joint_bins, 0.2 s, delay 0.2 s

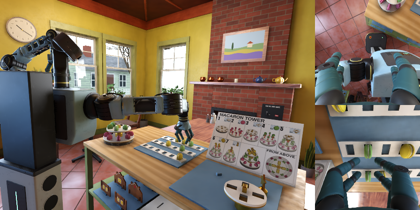R joints 109 74 -119 83 -89 71 120, 507 -497 83, 16 -6 -98, 37 93 0, 31, tips 19 -24 131, 19 23 131, -19 23 131, -19 -23 131. L joints 170 53 -98 115 -19 115 -13, 179 181 453, 0 0 -100, 0 -100 0, 112, tips 19 66 131, 19 -66 131, -19 -66 131, -19 66 131. Torso joints 626. Base. Camera -514 -678 451, 93 34 -14, 35 -94 3

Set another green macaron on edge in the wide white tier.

128 128 128 128 128 128 128 71 128 128 128 128 128 128 128 128 128 128 128 128 128 128 128 128 128 128 128 255 128 128 128 128 128 128 128 128 128 128 128 128 128 128 128 128
